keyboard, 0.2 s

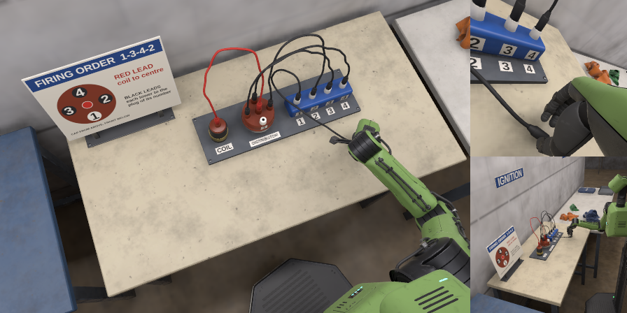R 387 1209 455, 7 100 -5, 44 1 90, 23, tips 15 27 124, 24 66 125, 6 66 125, -10 40 66. Base. Camera 1242, 0 95 32, 100 0 0

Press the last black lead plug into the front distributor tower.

> f14 j1
